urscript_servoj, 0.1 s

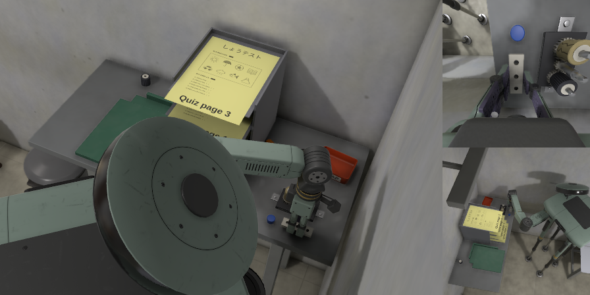R joints -104 105 87 124 76 85 22, 525 258 836, -1 0 -100, 66 75 -1, 25. Torso joints 596. Base. Camera 43 -373 1982, 24 62 -75, 95 -31 5
servoj([-1.8128, 1.8291, 1.5153, 2.1588, 1.3214, 1.4816, 0.3821])
rq_move(202)
set_torso([0.596])
set_base([0.000, 0.000, 0.0000])

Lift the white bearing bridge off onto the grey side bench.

servoj([-1.8098, 1.8112, 1.5502, 2.1692, 1.3585, 1.4584, 0.3735])
rq_move(253)
set_base([0.000, 0.000, -0.0001])
